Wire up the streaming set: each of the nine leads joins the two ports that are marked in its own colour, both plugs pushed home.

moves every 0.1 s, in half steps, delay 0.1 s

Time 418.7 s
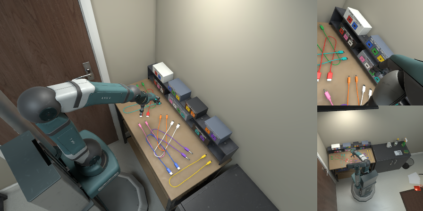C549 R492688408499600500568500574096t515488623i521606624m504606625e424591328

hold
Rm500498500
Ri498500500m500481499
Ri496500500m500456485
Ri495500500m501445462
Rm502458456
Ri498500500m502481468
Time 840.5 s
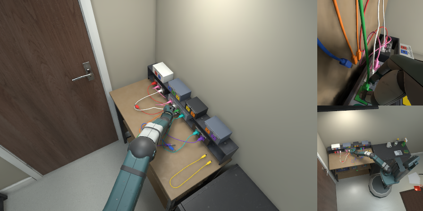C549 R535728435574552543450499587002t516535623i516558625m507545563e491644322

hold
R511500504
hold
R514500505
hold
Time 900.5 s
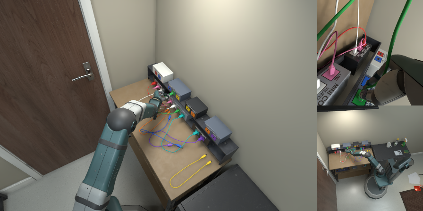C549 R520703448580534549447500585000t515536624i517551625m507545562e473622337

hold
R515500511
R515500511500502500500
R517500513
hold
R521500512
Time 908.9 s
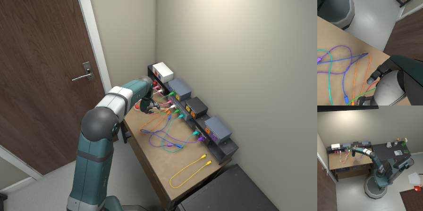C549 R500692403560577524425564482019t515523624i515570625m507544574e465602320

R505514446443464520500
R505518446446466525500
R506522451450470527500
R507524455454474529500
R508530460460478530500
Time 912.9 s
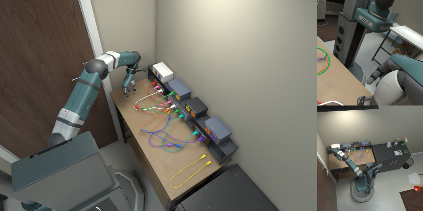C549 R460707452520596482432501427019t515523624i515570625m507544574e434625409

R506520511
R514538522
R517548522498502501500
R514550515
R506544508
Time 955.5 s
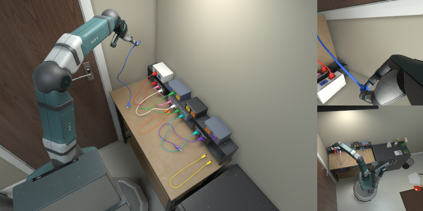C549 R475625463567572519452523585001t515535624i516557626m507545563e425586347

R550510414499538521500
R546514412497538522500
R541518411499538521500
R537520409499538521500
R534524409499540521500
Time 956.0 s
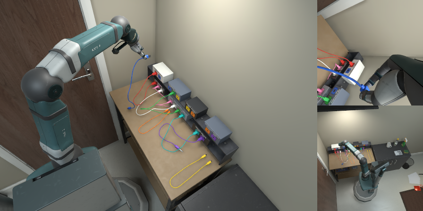C549 R487630439554584496481517597001t515535624i516557626m507545563e423584336

R532530410497540520500
R531536411497538520500
R530540414496538518500
R530546417496536518500
R528552418495536516500
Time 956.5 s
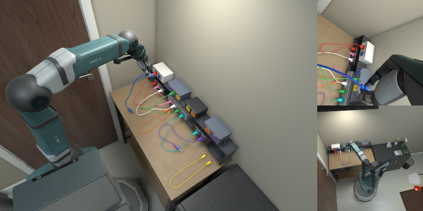C549 R493639415533592479513518597001t515535624i516557626m507545563e420583329

R528556418496536515500
R528558421498534514500
R528562424497534512500
R526564425497532512500
R524568426497532512500
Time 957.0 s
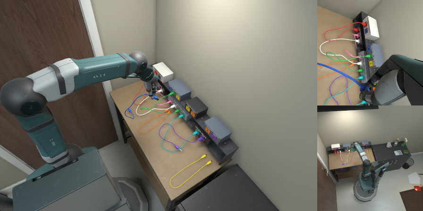C549 R500658392509595469544525587001t515535624i516557626m507545563e419583327

R526570428498532511500
R525572431500532510500
R524576432500530510500
R520576434499530508500
R520578437500530507500
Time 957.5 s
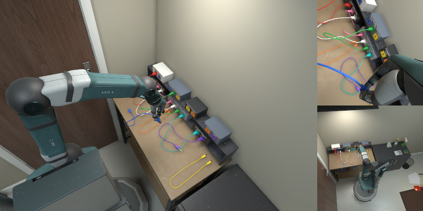C549 R504676376491594468563530572001t515535624i516557626m507545563e424583329

R520580440501528504500
R520582440502526503500
R516584442501524502500
R514584446503522500500
R514586449503520498500
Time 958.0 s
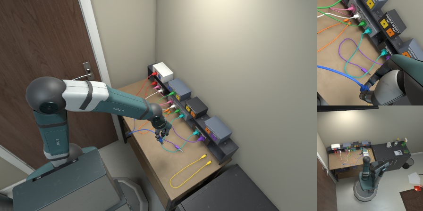C549 R509701359479594474579532553001t515535624i516557626m507545563e435585331

R515588454502518496500
R513588458502514493500
R511586462501512492500
R509576468501508492500
R506566475501506492500t501523491i505475489
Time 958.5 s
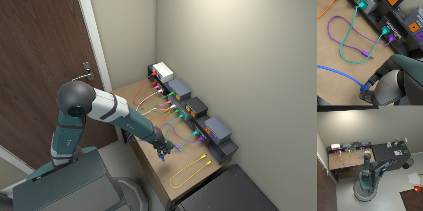C549 R512724349481596479586527543001t515535624i516557626m507545563e452592333

R505552481501504492500
R504542485501504494500
R503530488501502494500
R503520490
R501510494
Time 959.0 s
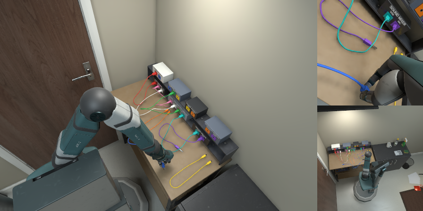C549 R513735346485597480589522540001t515535624i516557626m507545563e461597333

Rt501517494i503481492
R500500500t500506498i501493498
Rt500499500i500501500
Rt500497500i500503500
Rt500495500i499505500
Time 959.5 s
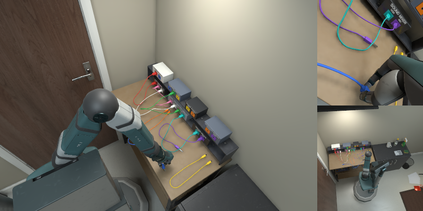C549 R513735345485597480589522540004t515533624i516558626m507545563e462597333

Rt500487500i499514499m500499505
Rt500489500i499512499m500499504
Rt500495500i500507499m500499508
Rm499500504
Rm499500506
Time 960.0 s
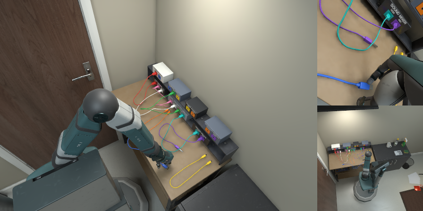C549 R513735345485597480589522540020t515522624i515571625m507543570e462597333

Rm500499503
Rm500500502
Rm500500502
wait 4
R498500501
hold
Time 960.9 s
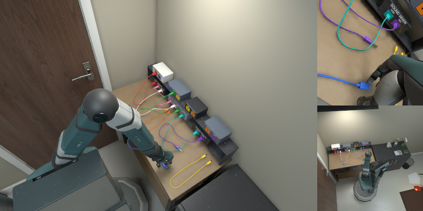C549 R513735345485597480589522540019t515523624i515571625m506543574e462597334

hold
hold
R500500503501502502500t500498500i500501500
R501496504t500494500i500506500
R502484506t500493500i500506500
R502470503i500505500
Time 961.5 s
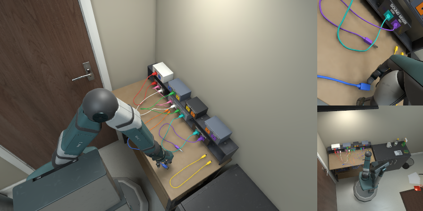C549 R513733347484597481589522540027t515518624i515576625m506543574e461596334

R502458503t501490500i500510500
R502450503t501495500i500505500
R502444503t500485500i500515500
R502440506500498500500t500509500i500493500
R495444516500494500500t500513500i500488500
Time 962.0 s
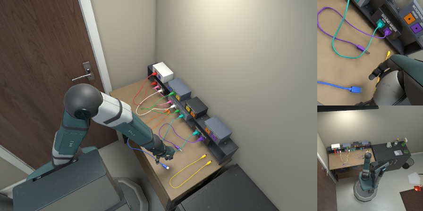C549 R514720347485597481589522540043t515507625i515587626m506543574e449590331

R483450528500490500500t500511500i500490500
R468464547500484500500t500505500i500496500
R454478568500480500500t500505499i500494499m500500499
R442492582501474502500t500502500i500494500m500501500
R435502592500470500500i500497500
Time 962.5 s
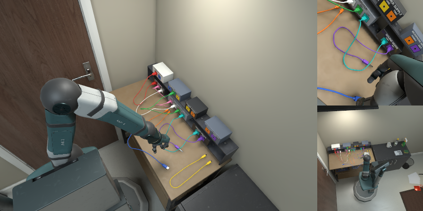C549 R503711363489597478579522557020t515522625i515571625m506543574e437586333

R431508595500466500500t501508498i501492498m500500499
R431512595500466500500t500501500i500499500m500500501
R435516590501470502500t501509498i501491498m500500499
R437518583501472502500t501514496i502486496m500500497
R443518574501474502500t500503500i500498500m500501500
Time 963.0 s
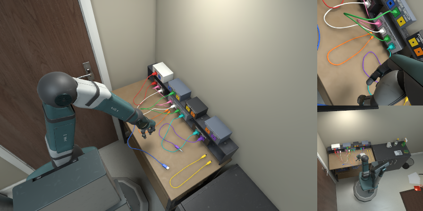C549 R488714383495597476562522576007t516531623i516562623m506544573e434586339

R450518566501478502500t499493502i499508502m500500502
R458516557501482502500i498511503m500500502
R464512545500484500500m500500501
R476506528t500498500
hold
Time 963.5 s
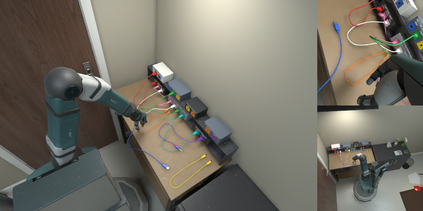C549 R479718395499597475549522584017t515525625i515569625m506544574e435588345

hold
R498500501500500500500
R500500500502500499500t500501500i500499500
R514492495507502492500
R526488488514506485500
R530502483518508481500
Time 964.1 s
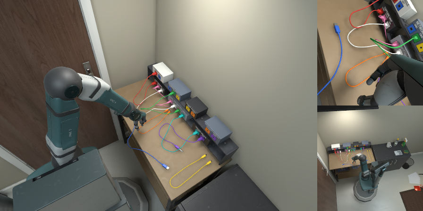C549 R481717395502598479550517585016t515525624i515568625m506544574e434587343

R531522481517508480500
R525536483511504484500
R517538490507502490500
R508524494504502495500
hold
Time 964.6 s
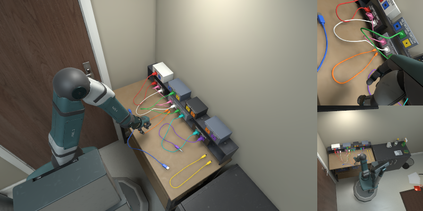C549 R487724392515598490556500583015t515526624i515568625m506544574e441590348

hold
hold
B497500500
B487500500
B473500500
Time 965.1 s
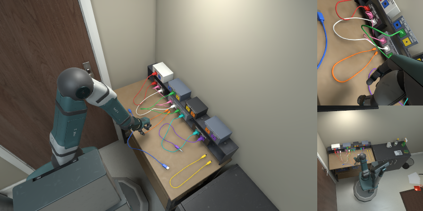C549 R487724391515598490556500583015t515526624i515568625m506544574e442590346

B460500500
B449500500
B443500501
B440500501
B440500500
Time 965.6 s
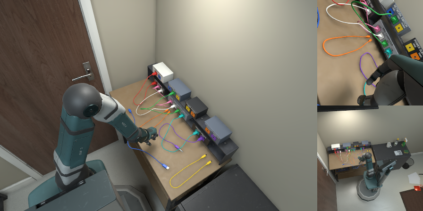C549 R501724370515598490556500583015t515526624i515568625m506544574e457590323

B444500500
B452500500
B463500500
B475500500
B489500500
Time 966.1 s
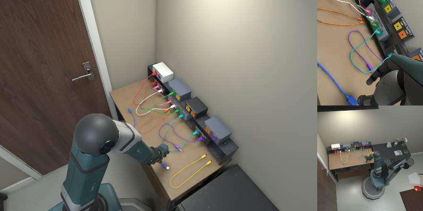C549 R515724347515598490556500583015t515526624i515568625m506544574e469590303

hold
hold
hold
hold
hold
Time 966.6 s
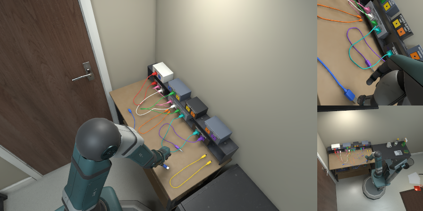C549 R515724346515598490556500583015t515526624i515568625m506544574e469590302

hold
R502522499
R504546499501502502500
R504554502
R503550500501502502500
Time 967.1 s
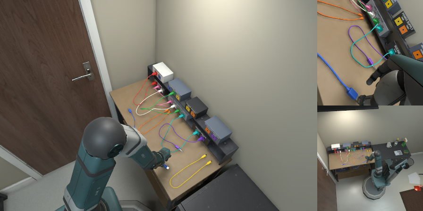C549 R516732347514599490557500582015t515526624i515568625m506544574e476595308

R502540499
R500530500
R500522500
R499516498500500500500
hold
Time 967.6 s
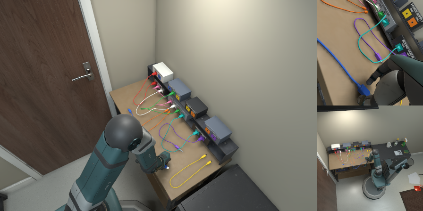C549 R516739346514599490557500582015t515526624i515568625m506544574e482601314

R500502500
hold
Rt500505500i500495500
hold
Ri500495500
Rt500504500i500494500
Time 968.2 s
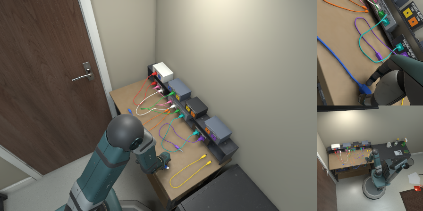C549 R516739347514599491557500582010t515530624i515565626m506544574e482601314

Rt500504500i501494500
Rt500504500i501493500
Rt500504500i501492499
Rt500504500i501491499
Rt500503499i501494498
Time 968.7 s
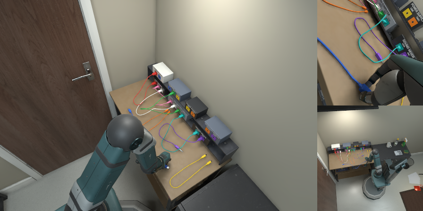C549 R516739347514599491557499582004t515533625i515560627m506544574e482601314

Rt501508497i502490496m500500498
Rt501513495i502485494m500500497
Rt501514495i502486495m500500497
Rm500500497
Rt501513496m500500497
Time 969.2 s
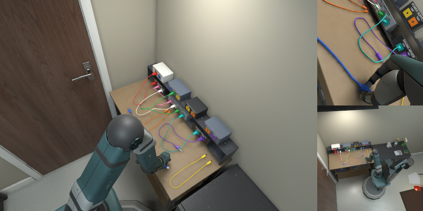C549 R516739347514599491557500582002t515534624i516559626m506544570e482601314

Rt501512496m500500497
Rm500500497
hold
R497504500496492495500t501510497i502488496m500500497
R494506499489476486500t501508498i502490497m500500497
R494506502486464478500t501507498i502492498m500500497
R494508502485462474500t500506498i501492498m500500497
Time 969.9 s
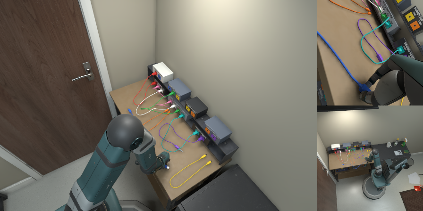C549 R516739347522597489547499588003t515534624i516559626m507544565e482601315

R494510505487462472500i501493498m500500499
R495510506489464468500t500506498i500495498
R496510508490464467500i501496499m500500501
R498510511492466466500t501506499m500500502
R500512513495468464500
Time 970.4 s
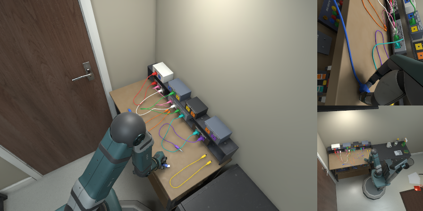C549 R516740348553585492515500599004t515532624i516557625m507544564e484606321

R501512514497470460500
R504512515495472461500i500498499m500500501
R505510516491474462500
R505508516487474462500
R505508516481474464500i500498500m500500501
